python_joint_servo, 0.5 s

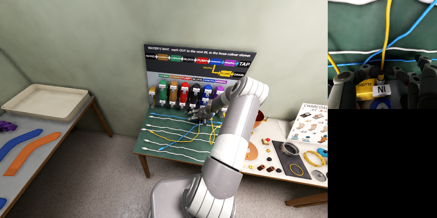R joints 39 61 15 92 -8 14 -103, 667 -260 806, 34 3 -94, 31 94 14, 1, tips 0 -16 157, 30 95 176, 0 9 158, -30 98 175. Torso joints 843. Base. Head -8 48. Camera 18 145 1711, 66 -9 -74, -14 -99 0
arm.servo_j([0.683, 1.061, 0.268, 1.602, -0.139, 0.246, -1.803])
arm.gripper.move(0.001)
arm.move_thumb(0.000, -0.016, 0.157)
arm.move_index(0.030, 0.095, 0.176)
arm.move_middle(0.000, 0.009, 0.158)
arm.move_ring(-0.030, 0.098, 0.175)
torso.move(0.843)
base.move(0.000, 0.000, 0.000)
head.move(-0.141, 0.838)

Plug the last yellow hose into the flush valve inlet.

arm.servo_j([0.680, 1.062, 0.266, 1.601, -0.141, 0.252, -1.803])
arm.gripper.move(0.000)
arm.move_thumb(0.000, -0.011, 0.155)
arm.move_middle(0.000, 0.003, 0.156)
arm.move_ring(-0.030, 0.094, 0.177)
